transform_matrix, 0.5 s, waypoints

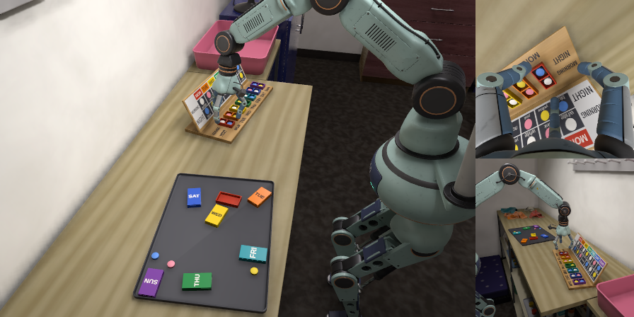R 580 -96 72, 6 14 -99, 95 30 10, 81, tips 0 -49 147, 42 24 147, -42 24 146. Base. Camera 305 907 741, 17 -75 -64, -98 -22 0
matrix: -0.315 0.947 0.057 0.580 0.942 0.305 0.142 -0.096 0.117 0.099 -0.988 0.072; gripper: 0.081; thumb: 0.000 -0.049 0.147; index: 0.042 0.024 0.147; middle: -0.042 0.024 0.146
base: 0.000 0.000 0.000

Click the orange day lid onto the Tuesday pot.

matrix: -0.140 0.990 0.016 0.535 0.983 0.137 0.123 -0.025 0.120 0.033 -0.992 0.113; gripper: 0.086; thumb: 0.000 -0.051 0.147; index: 0.044 0.026 0.147; middle: -0.044 0.025 0.146
